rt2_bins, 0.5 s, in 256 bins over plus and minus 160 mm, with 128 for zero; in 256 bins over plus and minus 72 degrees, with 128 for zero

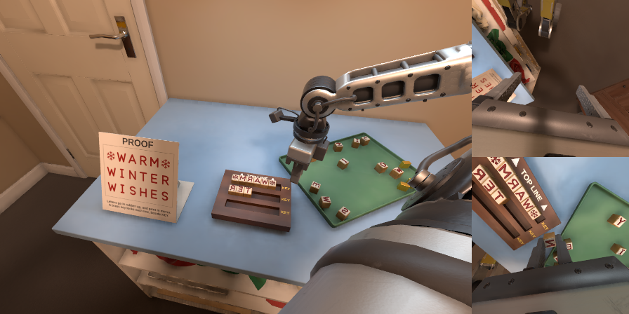R 296 -389 82, 0 0 -100, 38 -92 0, 21. L 283 189 277, 0 0 -100, 0 100 0, 110. Base. Head -37 43. Camera 106 -50 473, 58 -44 -68, -61 -79 0

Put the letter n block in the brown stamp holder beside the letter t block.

0 156 191 124 128 128 156 227 128 128 128 128 128 128 0 128 128 128 128 128
